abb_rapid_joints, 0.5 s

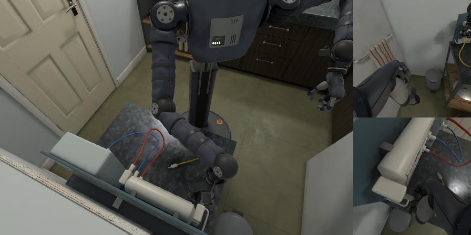R joints 51 12 -43 65 19 -105 161, 657 -190 118, 50 14 -85, -50 -76 -42, 0, tips 13 37 105, 19 58 107, 7 45 63, -10 43 56, -22 42 51. L joints 67 106 -91 134 71 -21 42, 381 328 228, 8 -41 -91, -100 0 -9, 20, tips 17 -23 106, 17 -71 108, 6 -44 74, -10 -40 66, -22 -39 59. Torso joints 818. Base. Camera 763 -276 855, -56 6 -83, 15 99 -4
T_ROB_R: MoveAbsJ [51.0,12.1,-43.2,65.3,18.7,-104.9,161.1], vmax, fine, tool0;
T_ROB_R: g_MoveTo 0.0;
T_ROB_R: Set_thumb [13.0,37.5,105.2];
T_ROB_R: Set_index [18.6,57.9,107.3];
T_ROB_R: Set_middle [6.8,44.6,62.7];
T_ROB_R: Set_ring [-10.0,42.6,56.0];
T_ROB_R: Set_little [-21.9,42.1,50.9];
T_ROB_L: MoveAbsJ [66.5,106.1,-90.8,133.8,70.8,-21.4,42.5], vmax, fine, tool0;
T_ROB_L: g_MoveTo 19.8;
T_ROB_L: Set_thumb [16.7,-22.6,106.4];
T_ROB_L: Set_index [16.8,-71.2,107.5];
T_ROB_L: Set_middle [6.3,-43.6,74.3];
T_ROB_L: Set_ring [-9.8,-40.0,66.1];
T_ROB_L: Set_little [-21.5,-39.2,59.2];
Set_torso [818.3];
Set_base [0.0,0.0,0.0];

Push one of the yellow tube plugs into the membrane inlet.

T_ROB_R: MoveAbsJ [50.5,12.4,-43.2,66.5,18.6,-105.5,161.5], vmax, fine, tool0;
T_ROB_R: g_MoveTo 19.6;
T_ROB_R: Set_thumb [16.7,21.7,106.9];
T_ROB_R: Set_index [16.5,73.6,107.5];
T_ROB_R: Set_middle [5.8,43.2,73.3];
T_ROB_R: Set_ring [-9.9,39.9,65.5];
T_ROB_R: Set_little [-21.4,39.9,57.5];
T_ROB_L: MoveAbsJ [66.6,106.0,-90.8,133.8,70.6,-21.5,42.6], vmax, fine, tool0;
T_ROB_L: g_MoveTo 20.0;
T_ROB_L: Set_thumb [16.7,-22.7,106.4];
T_ROB_L: Set_index [16.9,-71.1,107.6];
T_ROB_L: Set_middle [6.3,-43.3,74.4];
T_ROB_L: Set_ring [-9.9,-40.1,65.8];
T_ROB_L: Set_little [-21.2,-39.4,59.0];
